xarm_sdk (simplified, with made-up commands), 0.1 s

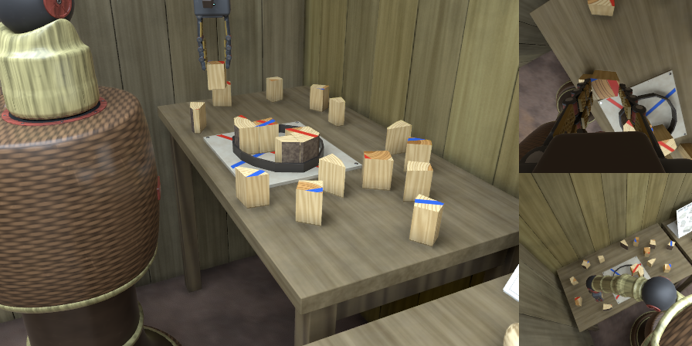R 366 415 186, 1 1 -100, 99 -17 0, 47. Base. Camera 258 -904 497, 15 88 -44, 98 -17 -1
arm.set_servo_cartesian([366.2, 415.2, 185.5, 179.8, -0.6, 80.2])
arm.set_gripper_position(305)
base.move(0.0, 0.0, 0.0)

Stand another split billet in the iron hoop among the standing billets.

arm.set_servo_cartesian([386.0, 366.3, 185.8, 179.6, -0.1, 86.2])
arm.set_gripper_position(278)
base.move(0.1, 0.0, 0.0)
